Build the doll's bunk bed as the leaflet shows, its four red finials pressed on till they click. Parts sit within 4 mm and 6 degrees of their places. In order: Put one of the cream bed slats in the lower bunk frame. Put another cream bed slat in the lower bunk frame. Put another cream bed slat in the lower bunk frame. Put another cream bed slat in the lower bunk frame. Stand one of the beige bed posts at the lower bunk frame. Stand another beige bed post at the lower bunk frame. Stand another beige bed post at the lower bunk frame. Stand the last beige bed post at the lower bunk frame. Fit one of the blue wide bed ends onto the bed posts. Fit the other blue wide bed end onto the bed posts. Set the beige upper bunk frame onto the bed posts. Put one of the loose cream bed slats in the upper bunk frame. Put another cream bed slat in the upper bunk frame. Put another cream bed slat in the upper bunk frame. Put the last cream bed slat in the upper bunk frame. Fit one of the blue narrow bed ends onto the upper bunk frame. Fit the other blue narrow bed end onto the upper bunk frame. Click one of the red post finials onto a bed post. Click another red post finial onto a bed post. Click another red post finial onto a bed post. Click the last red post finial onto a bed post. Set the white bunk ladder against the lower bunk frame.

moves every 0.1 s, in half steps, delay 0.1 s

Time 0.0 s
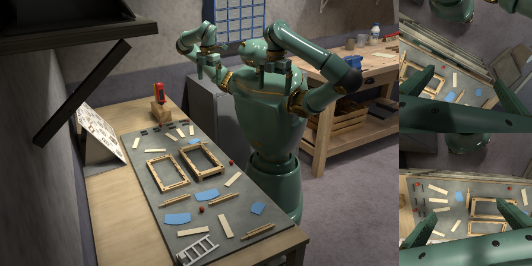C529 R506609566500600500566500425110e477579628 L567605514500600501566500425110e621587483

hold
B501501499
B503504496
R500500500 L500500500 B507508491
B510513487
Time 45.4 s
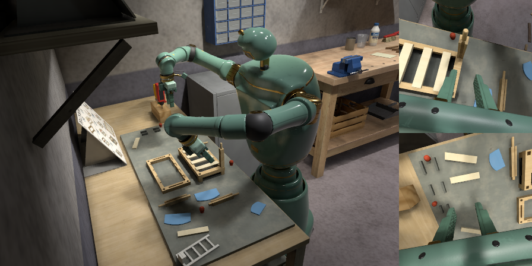C529 R456642584500600500542500409036e483595651 L499661482548585522542500409032e538603442

L415544419480502545500
L417544421480500545500
L423544429481500541500
L434540438483500535500
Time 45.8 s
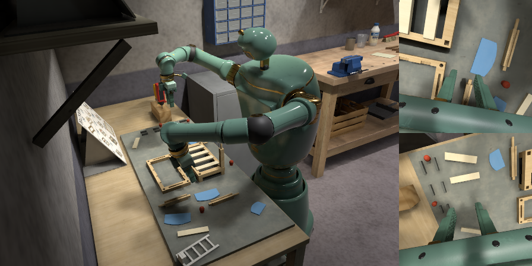C529 R456642584500600500542500409036e483595651 L481671465519598508542499409032e539606440

L458530460489500522500
L479520481494500512500
L492510492498500506500
hold
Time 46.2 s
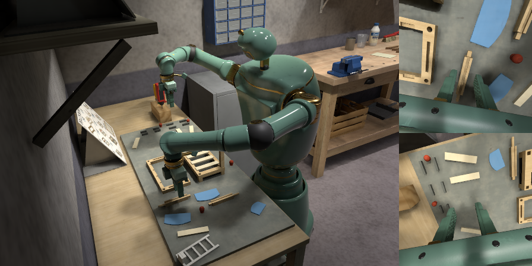C529 R456642584500600500542500409036e483595651 L471678455502600500542499409032e539610439

L502500500
hold
hold
L500502502
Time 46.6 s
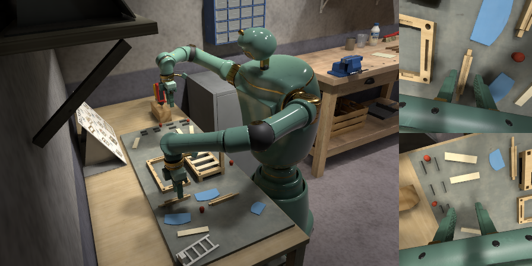C529 R456642584500600500542500409036e483595651 L470678455501600500542499409032e539610439

L500514502500500502500
L500526504
L500530502
L500526500
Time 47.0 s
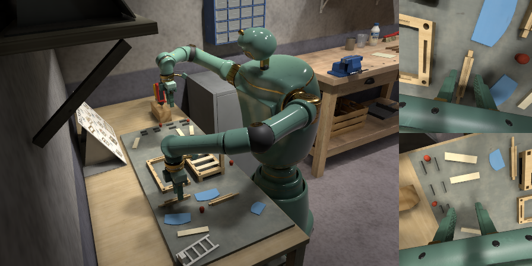C529 R456642584500600500542500409036e483595651 L470682455500600500541500409032e539612439

L502520500
L502512502
hold
hold
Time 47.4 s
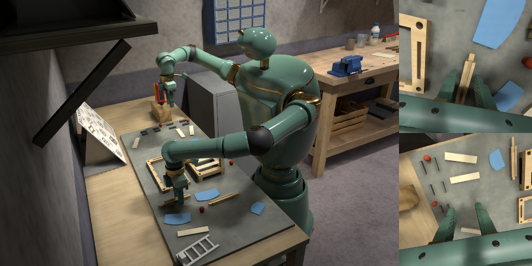C529 R456642584500600500542500409036e483595651 L470686455500600500542500409032e538615439

hold
R502498500500500500505 L500498500500500500468
hold
R500498500500500500497 L502500500
L502500500
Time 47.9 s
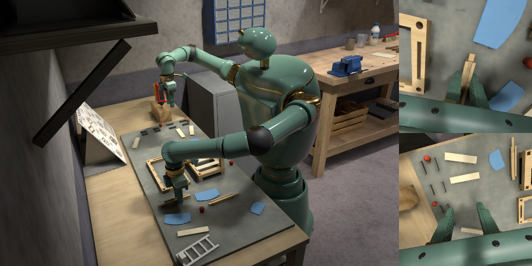C529 R456642584500600500542500409041e483595651 L470686455500600500542500409015e538615439

L502492500
L502482500
L500466512502504504500
L497450532506512508500
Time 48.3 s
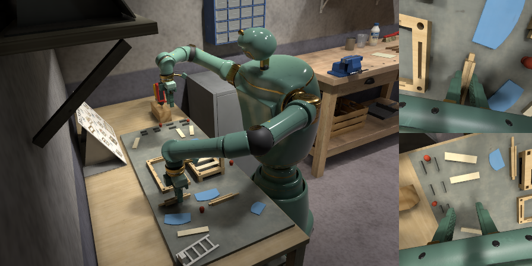C529 R455642584500600500542500409038e483595651 L470685455500600500541500409015e539614439

L494442558509522514500
R502500502 L489440582511532520500
R500494494498506496500 L488440599513538526500
R495482478492518488500 L488438605513538528500
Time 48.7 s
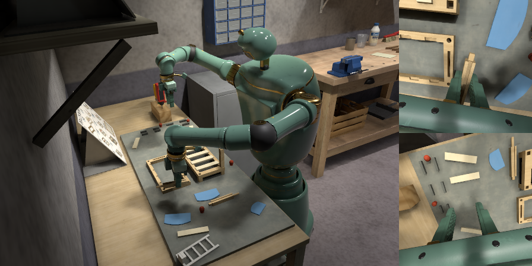C529 R456642584500600500542500409038e483595651 L468673468490599506526509404015e540609438

R488464456487536478500 L488438605511538530500
R479446433485554465500 L488438607509538532500
R477436419484562453500 L488440603507538532500
R477428413486566446500 L488438605505538534500
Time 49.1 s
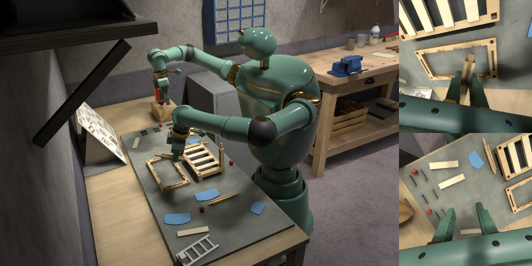C529 R453635575516598489515487402038e478593644 L466660491472594519494518402015e540606439

R475426411492566442500 L488436607503536536500
R475426413498562440500 L488436605503534536500
R483438419500552444500 L488436603501532538500
R493460432502540454500 L490438600499530538500
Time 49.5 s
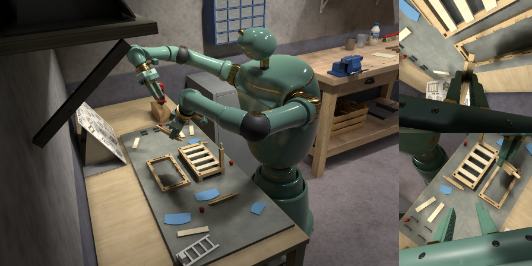C529 R447618555546583469461487409038e471590624 L463646514456584531462514408015e536604444

R502482452501526470500 L493446588499526534500e475498531
R509500476500510488500 L494460564499518524500
R512506490500502496500 L497476536499512514500
L501488514
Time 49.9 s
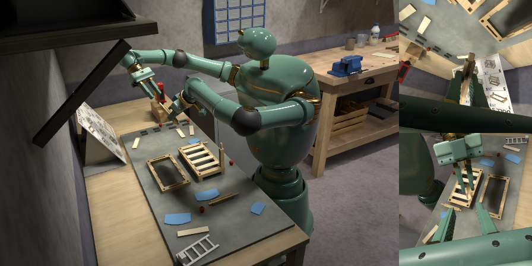C529 R447614544558571459442500418038e468592614 L460635533444572540444502417015e530602450

R502500498
hold
hold
hold
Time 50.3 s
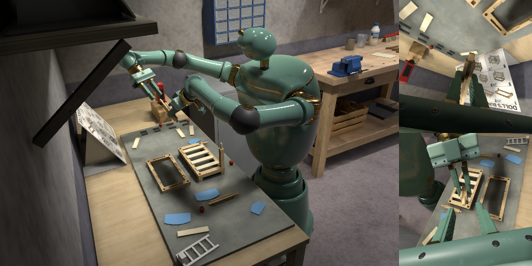C529 R448614544558570459442500418038e468593614 L460633534443571541442500419015e530602451

L500500500500500502500
R502500502
hold
L502498500
hold
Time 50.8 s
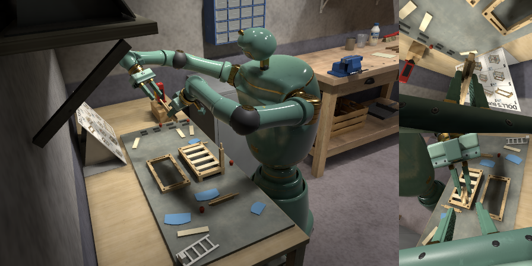C529 R448614544558570459442500418038e468593614 L460633534442570542442500419015e530602451

hold
R514506495500502502500
R526516487498502502500
R529524483
R529530481
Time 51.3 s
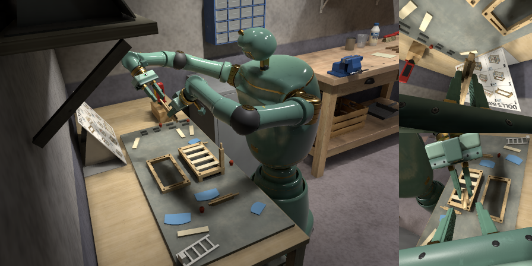C529 R451617542557571458441499419038e468595617 L460633534442570542442500419015e530602451

R527532481
R525528483
R520520489
R512512494
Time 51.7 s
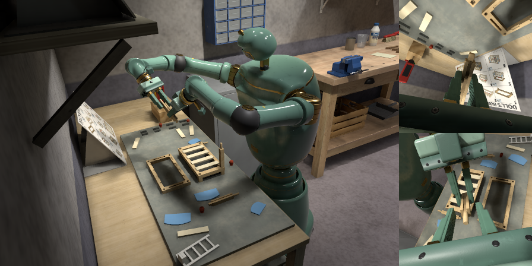C529 R457624538557570458441500419038e467599619 L460633534442570542442500419015e530602451

R506504496
hold
hold
hold
R500498502500500500462
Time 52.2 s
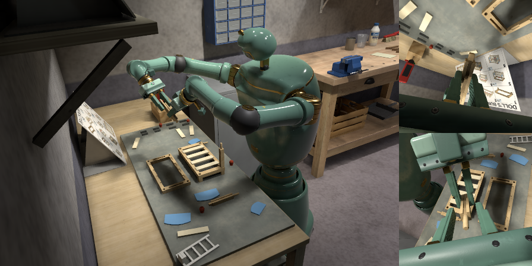C529 R458625537557570458441499419038e467600619 L460633534442570541442500419015e530602451

hold
hold
R502500500
Re502490500
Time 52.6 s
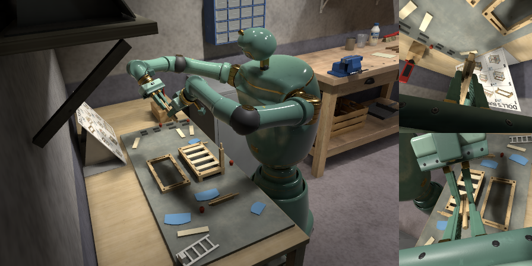C529 R458625537557570458441499419015e467600619 L460633534442570542441500419015e530602451

hold
hold
hold
L500498500500500500517
hold
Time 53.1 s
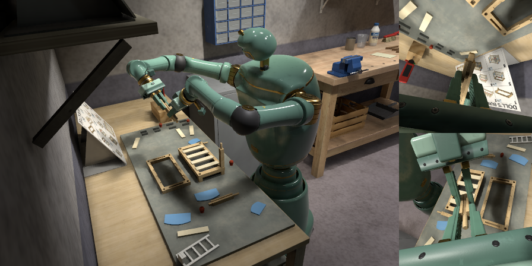C529 R458625537557570458441499419015e467599619 L460633534442570542441500419015e530602451

hold
hold
R500496502 L504498500
R496492504500500502500 L510490496
R492490508500496506500 L518480487500498498500
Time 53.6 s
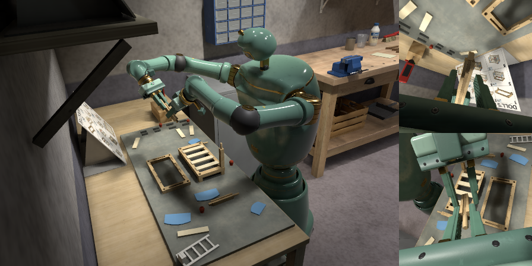C529 R458625537557570458441499419015e467599619 L460633534442570542441500419032e530602451

R496504506499484520500 L531474473502494494500
R506522502497470536500 L544474454506490488500
R520548495498454552500 L554488432509478478500
R528566491502442562500 L561506412513464466500
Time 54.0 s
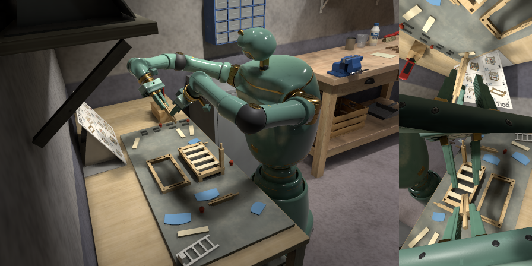C529 R457626538551578464453490413015e468597619 L467628528444572540445504416032e535599445

R532572489506436564500 L562516402512456458500
R532572487510432560500 L564520398512452456500
R530568489516432551500 L564520398510450458500
R528564491520438543500 L566522395509448460500
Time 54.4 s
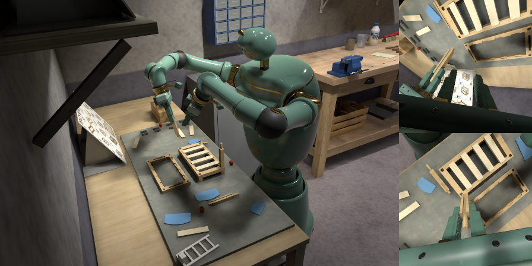C529 R463643536521597485506483402015e468594615 L480631507455583532478525406032e548598434

R520548493515458529500 L566522395505446460500
R510532498509478516500 L566520393503444460500
R504514502 L564518396501444464500
R502504502500498500500 L566520395499442466500
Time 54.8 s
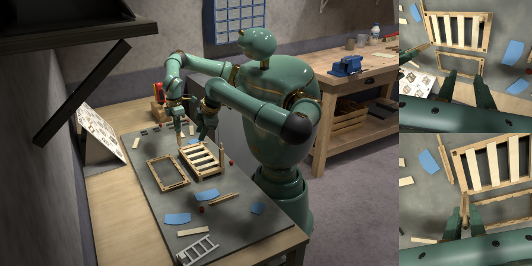C529 R467654535500600500541500409015e468592607 L494636484470593521525529408032e563598425

L568520393495440466500
R502498500 L568518395493440468500
L564518398491440470500
L562516400489442472500
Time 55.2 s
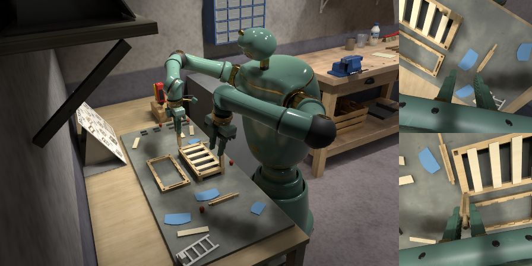C529 R468655535500600500542500409015e468592607 L509640461486599510568517428032e578599421

L549512424489456480500
L534508449491470486500
L517504473496484492500
L506500492
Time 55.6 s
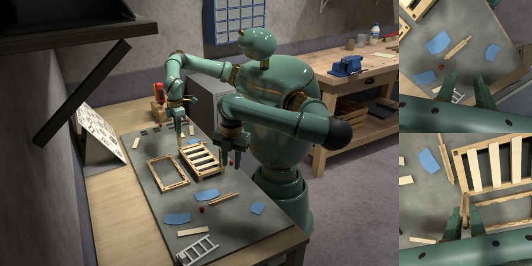C529 R468655535500600500542500409015e468592607 L519643444499600501589501455032e586600420

hold
L502498500498500500500
L502500500
hold
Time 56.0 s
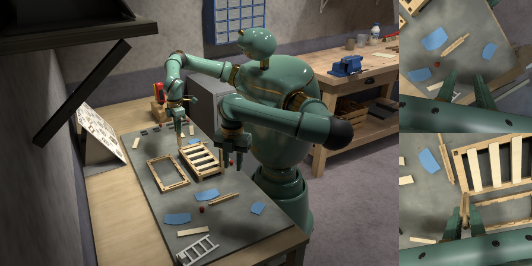C529 R468655535500600500542500409015e468592607 L520643443500600500590500457032e587600420

R502504500
R502508500502500498500
R500510500
R500508500
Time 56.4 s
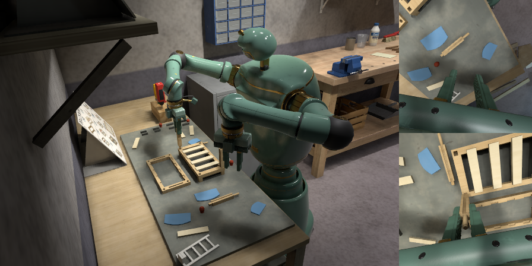C529 R468656535500600501542500409015e468592607 L520643443500600500590500457032e587600420

R502510500
R502510500
R502510502
R500510502
